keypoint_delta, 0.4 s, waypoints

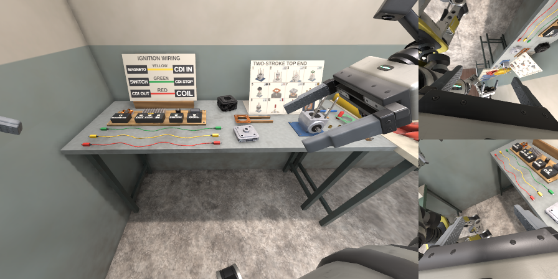R 157 134 201, -76 64 12, 19 5 98, 110. L -227 112 74, 71 64 31, -10 -34 93, 110. Base. Head -17 41. Camera 445, 0 66 76, 100 0 0

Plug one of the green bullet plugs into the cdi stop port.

R501501501500500500500500500 L500500503501500499501500498 B569494392
